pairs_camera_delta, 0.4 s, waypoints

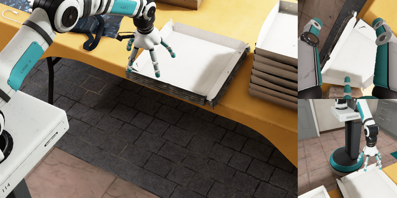R 0 -157 1840, 8 59 81, 78 -54 32, 158, tips 0 -90 147, 85 -28 147, 53 73 147, -53 73 147, -85 -28 147. Camera 1334, -5 -70 -71

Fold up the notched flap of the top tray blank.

position x=+12 y=+58 z=+66 rotation rx=-0.3 ry=+2.4 rz=+1.0
